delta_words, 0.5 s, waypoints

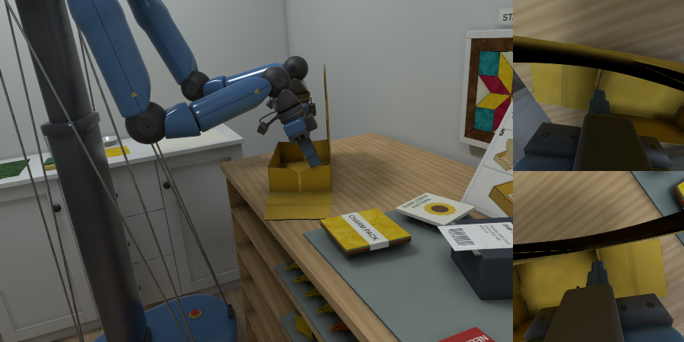R 114 333 969, 36 93 -7, -18 -1 -98, 0. L 115 345 1211, 5 100 -1, -19 0 -98, 0. Base. Camera 419, -4 33 94, 99 10 0

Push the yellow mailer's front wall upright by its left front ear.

R left 35 down 10 away 7 tipaway 2 ccw 1 tipleft 13 open 34 L down 3 tipaway 0 open 1 B500500500
